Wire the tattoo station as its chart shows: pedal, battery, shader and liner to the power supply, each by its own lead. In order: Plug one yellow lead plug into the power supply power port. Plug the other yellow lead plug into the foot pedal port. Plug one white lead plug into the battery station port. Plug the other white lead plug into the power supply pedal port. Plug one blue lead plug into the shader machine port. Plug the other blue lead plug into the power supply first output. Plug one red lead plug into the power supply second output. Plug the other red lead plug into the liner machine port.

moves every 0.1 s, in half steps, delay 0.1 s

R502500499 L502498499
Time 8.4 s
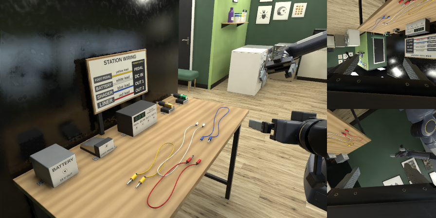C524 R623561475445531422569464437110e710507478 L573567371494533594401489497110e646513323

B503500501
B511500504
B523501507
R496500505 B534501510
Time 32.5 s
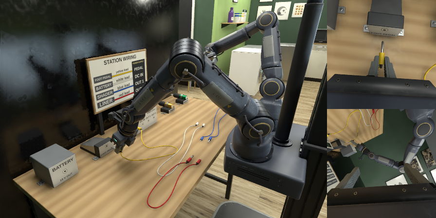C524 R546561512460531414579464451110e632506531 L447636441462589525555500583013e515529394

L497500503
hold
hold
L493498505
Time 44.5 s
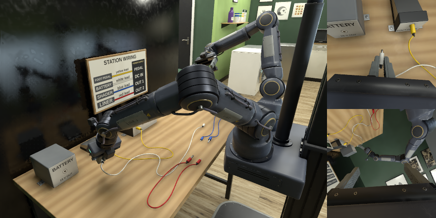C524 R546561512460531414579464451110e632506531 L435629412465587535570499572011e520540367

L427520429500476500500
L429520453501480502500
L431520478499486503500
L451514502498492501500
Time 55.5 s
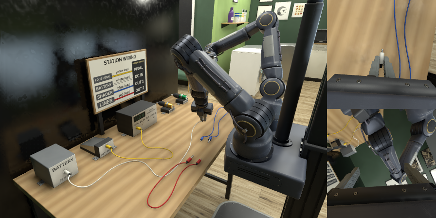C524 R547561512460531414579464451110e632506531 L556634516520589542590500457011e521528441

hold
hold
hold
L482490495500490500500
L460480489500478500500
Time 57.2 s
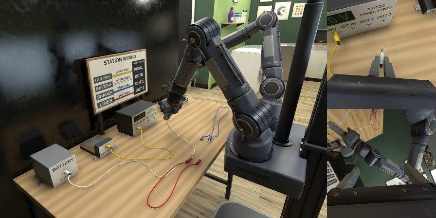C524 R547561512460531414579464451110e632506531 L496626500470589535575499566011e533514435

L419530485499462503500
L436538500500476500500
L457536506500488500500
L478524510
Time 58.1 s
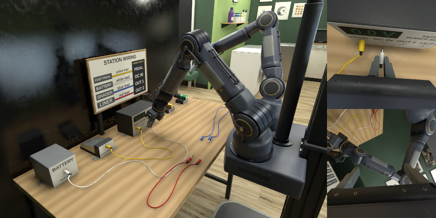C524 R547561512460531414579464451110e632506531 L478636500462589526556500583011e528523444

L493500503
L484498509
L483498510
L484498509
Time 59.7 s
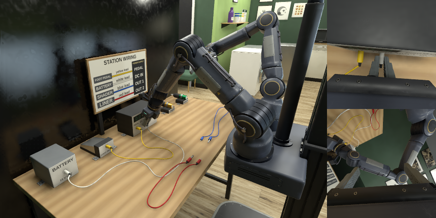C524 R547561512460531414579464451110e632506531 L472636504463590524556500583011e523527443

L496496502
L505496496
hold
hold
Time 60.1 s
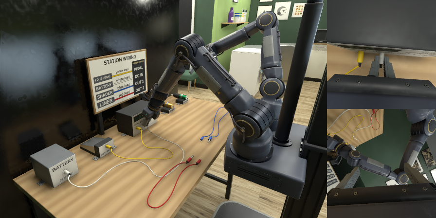C524 R546561513460531414579464451110e631506532 L472636504462589526556500583011e524526444

L505496498
hold
L505496498500500500510
L504496498500500500508
L502496499500500500514
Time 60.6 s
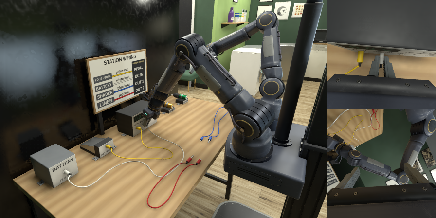C524 R546561512460531414579464451110e632506531 L472636504462589526555500583011e524526444

hold
hold
hold
hold
hold
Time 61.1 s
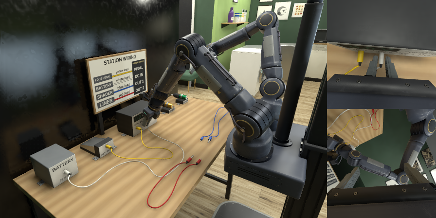C524 R547561512460531414579464451110e632506531 L472636504462589526555500583019e524526444

hold
hold
R503502497501498502460 L503496497
R506516493510490507460 L510482493
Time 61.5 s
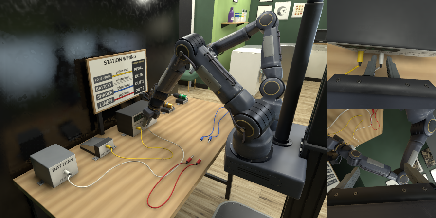C524 R547561512460531414579464451110e632506531 L472636504462589526555500583025e524526444

R510532489519480513460 L517462484
R514552483528468525500 L524448461500498500500
R518568481537456534460 L524442435500494500500
R518572481540452537460 L511458412500492500500
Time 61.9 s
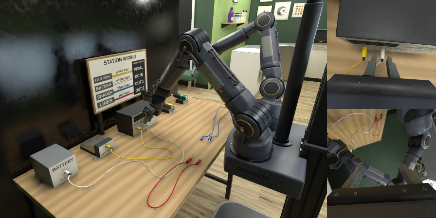C524 R548568510469538413589479459083e629507533 L475629500461589525555500584025e528520439

R518572481540450537460 L500476395500490500500
R516568482540450537470 L488486389500488500500
R515564485539448540500 L485486391500486500500
R515558485535448539500 L478484391500486500500
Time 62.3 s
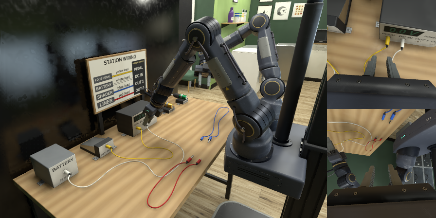C524 R552584507487558419599513494026e623509534 L475622479459588523549500587025e533512425

R514552487531446541500 L474484391500486500500
R512546488529444542500 L470484393500486500500
R510540489526442539500 L474482396500488500500
R509534490524442540500 L477482394500488500500
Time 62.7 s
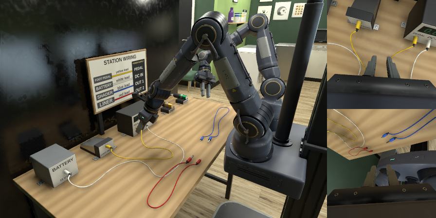C524 R554597503498576435580540545024e620509534 L469618452457588518538500592025e536509406

R508530488520442539500 L479484393501486502500
R506530489518440540500 L479484393499486503500
R503532488516440541500 L479482393498488501500
R501536487516440541500 L480482391500488500500
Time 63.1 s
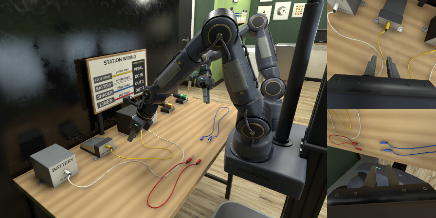C524 R555604501501584446544548576024e619509534 L464616432455588515530500595025e539508397

R500538485514440542500 L483484392500486500500
R499538483512438543500 L484484400500488500500
R500538485512440543500 L486486414501490502500
R497540484512440543500 L491490436499492503500
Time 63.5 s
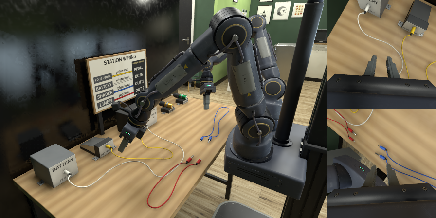C524 R555612498497589455490545589024e617510535 L459612409454588511521499598025e543508389

R496540482511440541500 L496492460498496501500
R496542482510438542500 L497494479
R496542480510440542500 L499496494500498500500
R496538482508444538500
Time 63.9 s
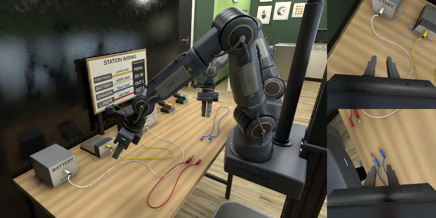C524 R553622494487590459434523572024e612515541 L457611399453588509518500598025e545509386

R498534481508450534500
R499526487507464525500
R500516491503478516500
R500508496501488508500
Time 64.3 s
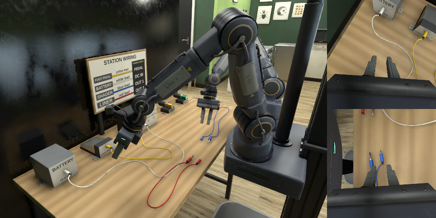C524 R553629490481589459413504548024e608519544 L457611399453588508517500599025e545509386

hold
hold
hold
hold
hold
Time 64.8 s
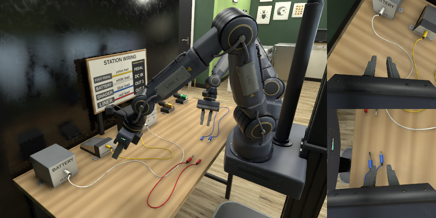C524 R552630490480589459410500544024e607520544 L457611399453588508517500599025e545509386

R505498502 L505498502
hold
hold
hold
R499518492
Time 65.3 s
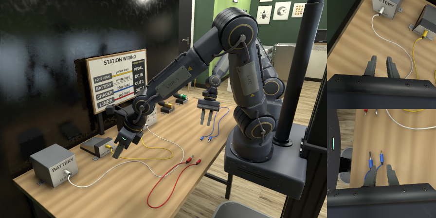C524 R553630490480589459410500544024e608520545 L458611400453588508517500599025e545508387

R495538483500498500500
R491554475
R490560472
R492550477
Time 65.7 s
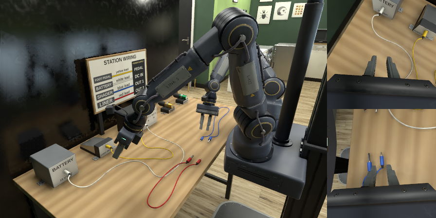C524 R551637487481589458410500543024e599524544 L458611400453588508517500599025e545508387

R495534485
R499514494
hold
hold
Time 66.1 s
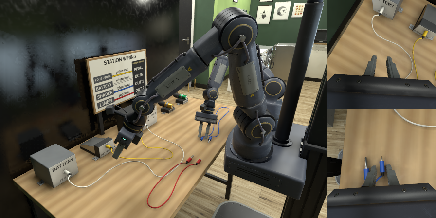C524 R549645483481589458410500543024e590528541 L458611400453588508517500599025e545508387

R503500501500500500476
hold
hold
hold
R502498499
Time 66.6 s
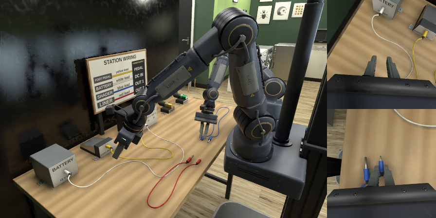C524 R549645483481589458410500543011e590528541 L458611400453588508517500599025e545508386

hold
R503496501
R504484505
R506470508
R507456510
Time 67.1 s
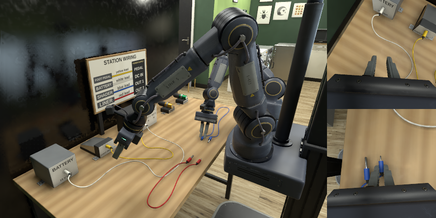C524 R550644484481589458410500543010e591527541 L458611400453588508517500599025e545508387

R507450512
R507456512
R508470508
R503484503
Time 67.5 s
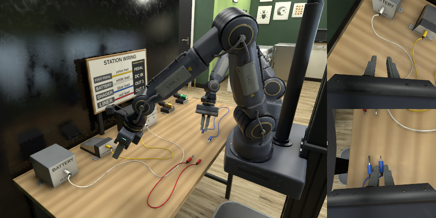C524 R551635486480589459410500543010e600522543 L458611400453588508517500599025e545508387

hold
hold
hold
R503494521500508500500
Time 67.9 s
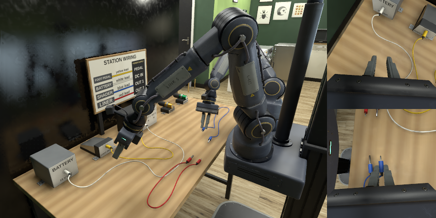C524 R551633486481589458410500543010e602522543 L458611400453588508517500599025e545508386

R503486542500518500500
R504480568501530502500
R505476590501538502500
R504476603500544500500
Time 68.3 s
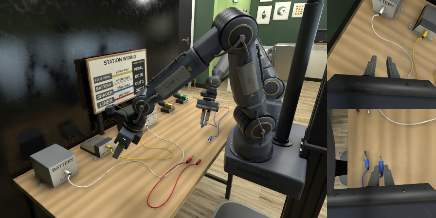C524 R551630495475589461416500554010e610519545 L458611400453588508517500599025e545508387

R505478609500546500500
R505484609500546500500
R505490609500548500500
R505494611500548500500
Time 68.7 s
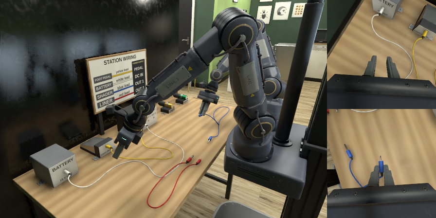C524 R552626518464589471439500579010e625516546 L458611400453588508517500599025e545508386

R505498611500548500500
R507500610500548500500
R506500609502546499500
R507498610502546499500
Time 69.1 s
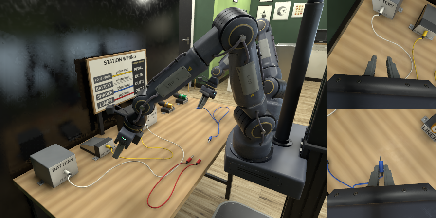C524 R553626542456589486471501596010e631515546 L458611400453588508517500599025e545508387

R508498612503548501500
R509502610503548501500
R508506612500548500500
R507512610500548500500
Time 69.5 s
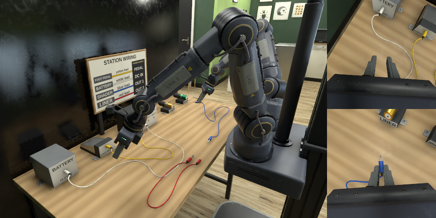C524 R555626566454589503506500600010e631515546 L458611400453588508517500599025e545508386

R509518610502548499500
R509522605502544499500
R505526601500540500500
R490528587500532500500
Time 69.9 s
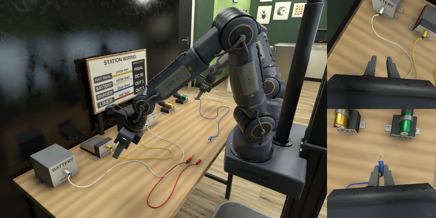C524 R557629590458589518540500592010e624519549 L458611400453588508517500599025e545508387

R475524563503520501500
R472518541503512501500
R476510524
R487502510
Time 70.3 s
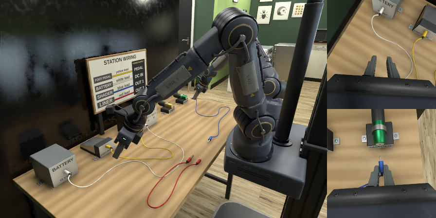C524 R553635605462589525555500583010e615526554 L458611400453588508517500599025e545508387

hold
R501500497
hold
hold
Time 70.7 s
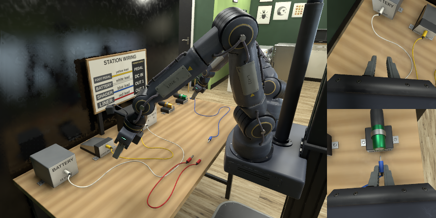C524 R551636607462589526556500583010e613527554 L458611400453588508517500599025e545508386

hold
hold
R501498497
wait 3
R500500500502500505500
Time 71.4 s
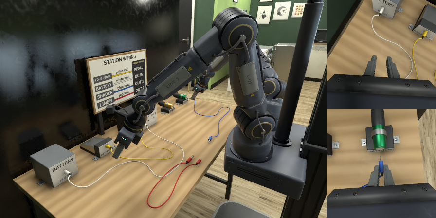C524 R551636606462589526556500583010e613527554 L458611400453588508517500599025e545508386

R499500503507500510500
R499500503508500514500
R496500502509500516500
R496500502509500516500
